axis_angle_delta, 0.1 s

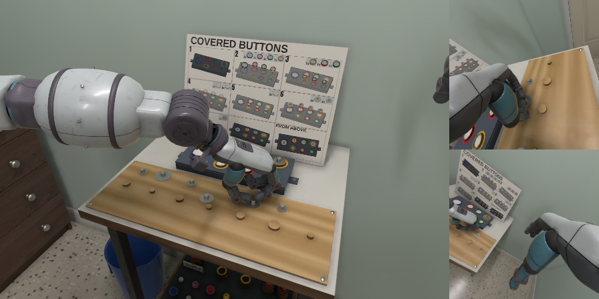R 663 -413 325, 0 0 -100, 100 0 0, 119, tips 21 -14 152, 30 130 154, 6 130 155. L 786 -146 8, 3 -6 -100, -54 84 -7, 0, tips 24 -44 134, 27 -69 136, 9 -54 91. Camera 283 -259 486, 78 28 -55, 33 -94 -1

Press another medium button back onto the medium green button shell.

right position: 0.0 0.0 0.0
left position: 0.2 0.1 1.8; rotation: 0.00 -0.01 -1.00 2.7; thumb: 0.2 -1.0 -0.6; index: 0.2 0.9 -0.6; middle: 0.0 0.0 -0.4
